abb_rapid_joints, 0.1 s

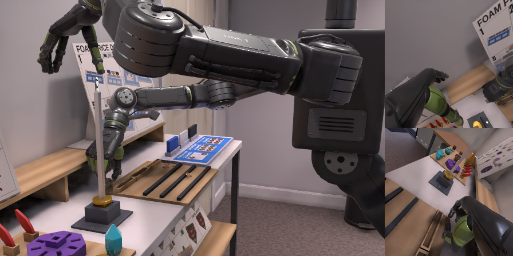R joints 70 2 -71 51 90 -64 -49, 549 91 25, 0 0 -100, 3 100 0, 5, tips 18 32 107, 18 60 108, 7 44 65, -10 42 57, -21 41 52. L joints 102 40 -71 91 71 -92 48, 563 192 324, 0 0 -100, -100 0 0, 96, tips 15 12 123, 21 -106 124, 4 -106 125, -13 -107 122, -28 -104 102. Torso joints 355. Base. Camera 45 958 395, 30 -93 -22, -95 -31 1
T_ROB_R: MoveAbsJ [69.6,1.7,-70.9,50.7,89.7,-64.4,-49.1], vmax, fine, tool0;
T_ROB_R: g_MoveTo 5.4;
T_ROB_R: Set_thumb [17.7,31.7,106.8];
T_ROB_R: Set_index [18.2,60.1,108.2];
T_ROB_R: Set_middle [6.7,44.0,65.0];
T_ROB_R: Set_ring [-10.3,42.3,57.3];
T_ROB_R: Set_little [-21.5,40.8,52.2];
T_ROB_L: MoveAbsJ [101.6,40.0,-71.2,91.1,70.8,-92.1,47.6], vmax, fine, tool0;
T_ROB_L: g_MoveTo 96.0;
T_ROB_L: Set_thumb [15.0,12.0,123.1];
T_ROB_L: Set_index [21.1,-105.6,124.2];
T_ROB_L: Set_middle [4.0,-106.2,125.3];
T_ROB_L: Set_ring [-12.6,-106.9,121.5];
T_ROB_L: Set_little [-28.2,-104.4,102.2];
Set_torso [355.3];
Set_base [0.0,0.0,0.0];

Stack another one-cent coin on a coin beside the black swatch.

T_ROB_R: MoveAbsJ [69.7,2.3,-70.8,51.7,89.7,-64.6,-48.6], vmax, fine, tool0;
T_ROB_R: g_MoveTo 0.0;
T_ROB_R: Set_thumb [17.6,35.1,104.7];
T_ROB_R: Set_index [19.1,55.7,106.2];
T_ROB_R: Set_middle [6.7,44.0,65.8];
T_ROB_R: Set_ring [-10.5,42.7,57.1];
T_ROB_R: Set_little [-21.1,40.8,52.2];
Set_base [-0.1,0.2,0.0];
